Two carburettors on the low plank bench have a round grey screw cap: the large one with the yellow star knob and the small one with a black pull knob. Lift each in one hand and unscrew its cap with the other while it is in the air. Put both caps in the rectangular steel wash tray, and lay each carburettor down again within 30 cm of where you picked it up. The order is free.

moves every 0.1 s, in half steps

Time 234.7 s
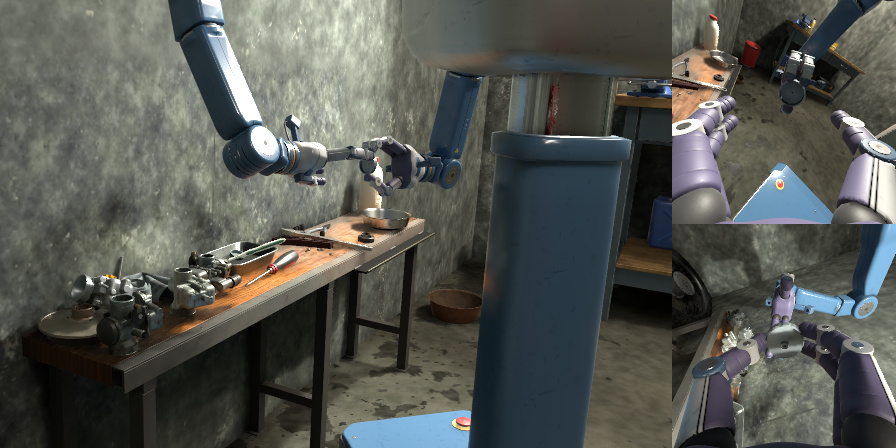C514 R519550580430488430492403525032t500474645i512523646m488524646e576479598 L505550567565517574573458446106t500562645i512439647m488439647e440467537

L511484494505510491500
hold
hold
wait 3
L498498494
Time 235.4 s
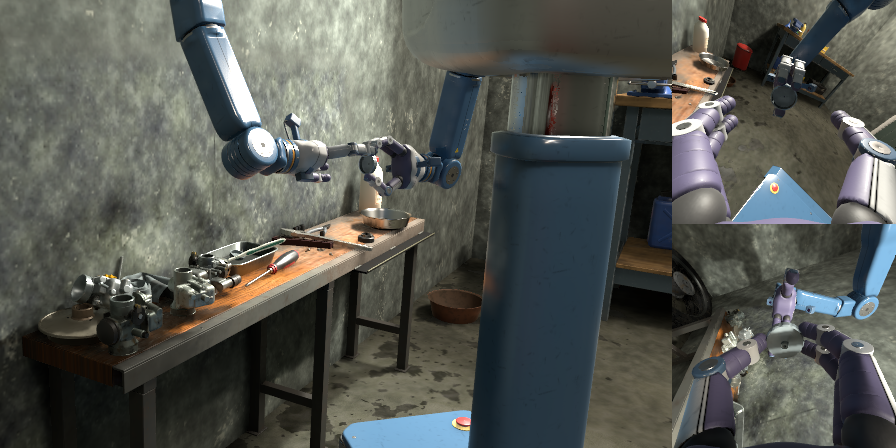C514 R519550580430488430492403525032t500474645i512523646m488524646e576479598 L507548567568513572569456442106t500562645i512439647m488439647e440467538

hold
hold
hold
L512500509t500495500i500506500m500506500
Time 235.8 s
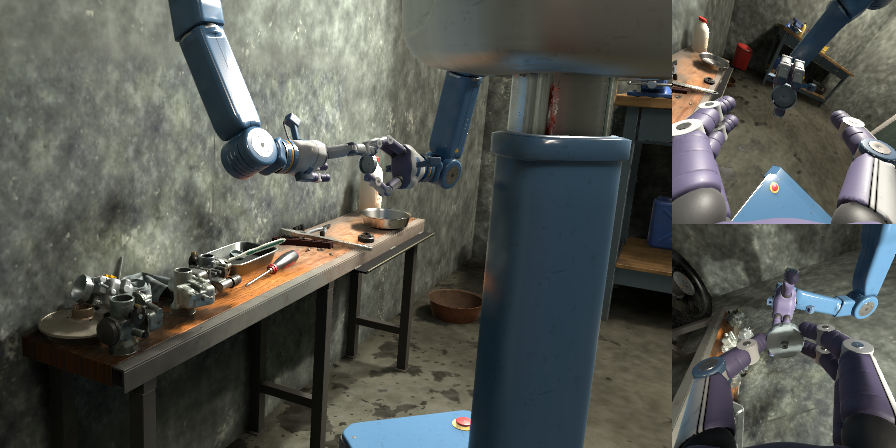C514 R519550580430488430492403525032t500474645i512523646m488524646e576479598 L507548567568513572569456442106t500562645i512439647m488439647e440467537

L524502522t500489500i500512500m500512500
L529504528t500489500i500512500m500512500
L529504528500500500500t500492500i500512500m500512500
L527502525t500495500i500512500m500512500
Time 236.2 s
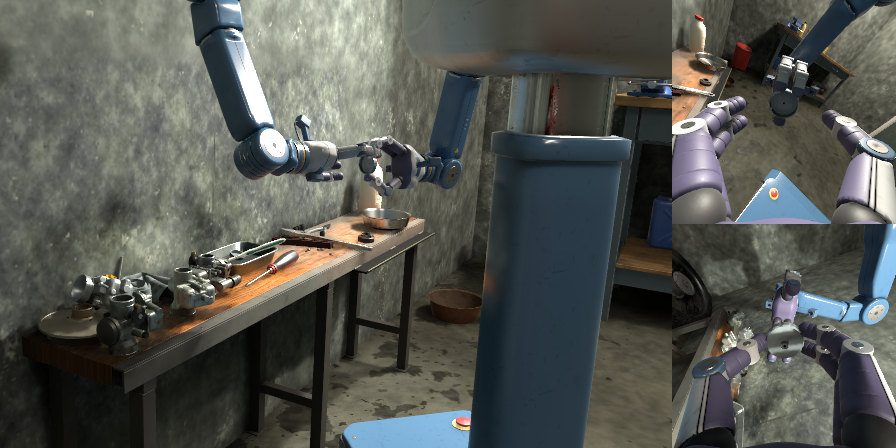C514 R519550580430488430492404525032t500474645i512523646m488524646e576479598 L512549572569513572569456442082t500551645i512452647m488451647e448468549

L523502520t500495500i500512500m500512500
L518502514t500494500i500510500m500510500
L513502510t500492500i500505500m500505500
L509500505t500491500i500503500m500504500
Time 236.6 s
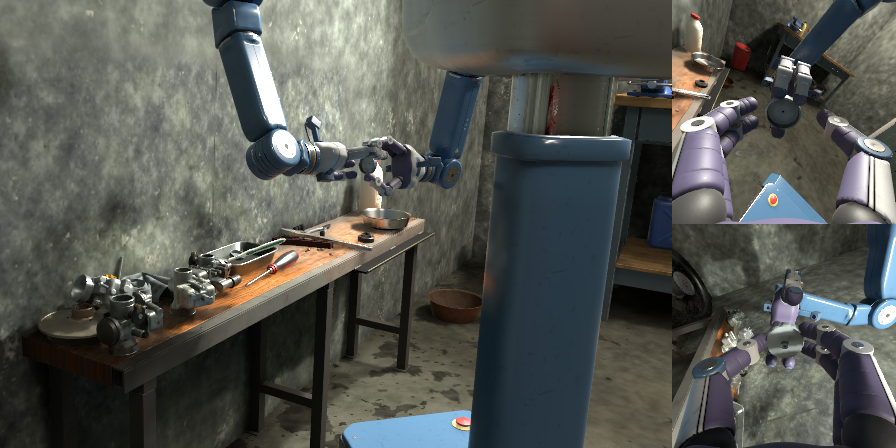C514 R519550580430488430492403525032t500474645i512523646m488524646e576479598 L516550577569513572569456442064t500545645i512464647m488463647e455468556

Lt500496500m500502500
Lt500495500
L500500497t500498500i500502500m500502500
Lt500491499i500507499m500507499
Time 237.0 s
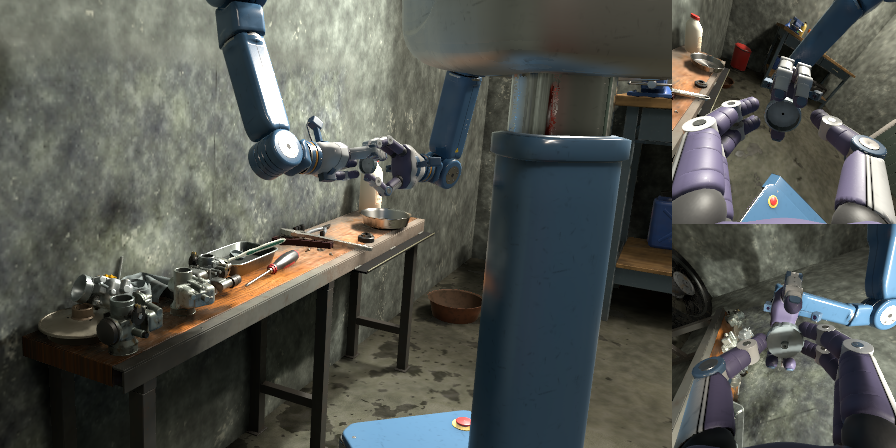C514 R519550580430488430492403525032t500474645i512523646m488524646e576479598 L516550577569513572569456442056t500538646i512465647m488465647e456468557

Lt500497500i500503500m500503500
Lt500495500i500505500m500505500
Lt500496500i500504500m500505500
Lt500495500i500505500
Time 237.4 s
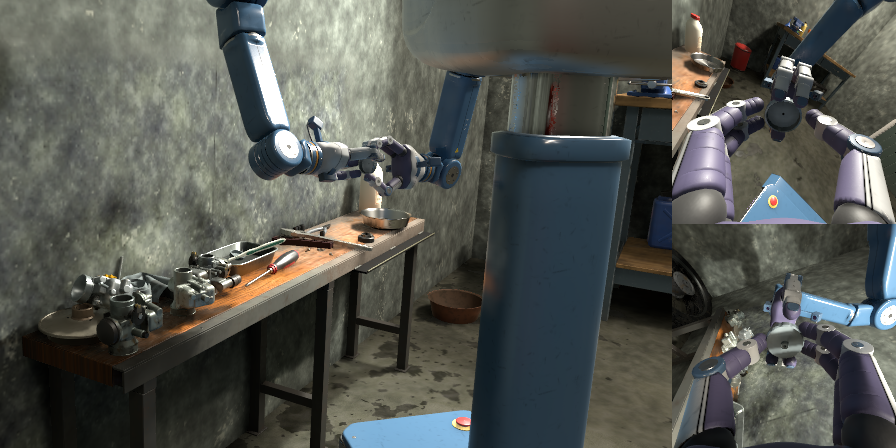C514 R519550580430488430492403525032t500474645i512523646m488524646e576479598 L517550577569513572569456442046t500533645i512470647m488470647e456468557

Lt500495500i500505500m500505500
Lt500495500i500505500m500505500
Lt500496500i500505500m500499500
Lt500496499i500503499m500503499
Lt500485496i500511497m500512497
Lt500480493i500515495m500517495
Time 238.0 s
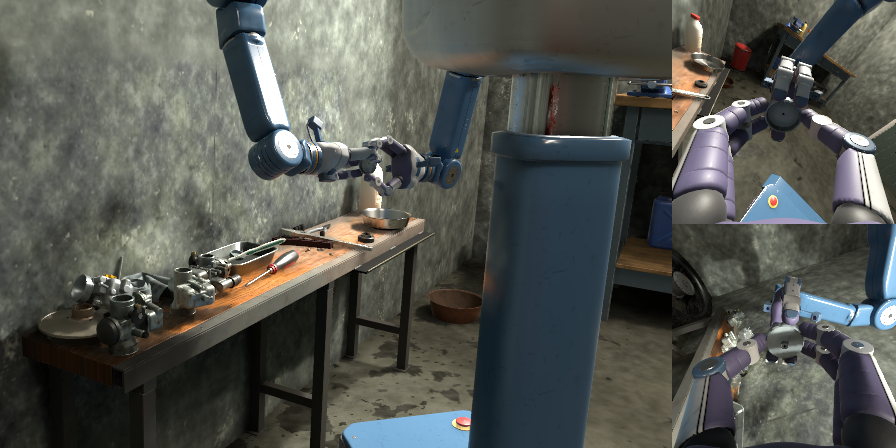C514 R519550580430488430492403525032t500474645i512523646m488524646e576479598 L516550577569513572569456442033t500526645i512476646m488475646e456468557

hold
Lt500481493i500516495m500516495
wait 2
Rt500514496i500490498m500488497
Rt500499500i500499500m500499500
Rt500498500i500502500m500502500
Rt500496500i500504500m500504500
Rt500490500i500512500m500511500
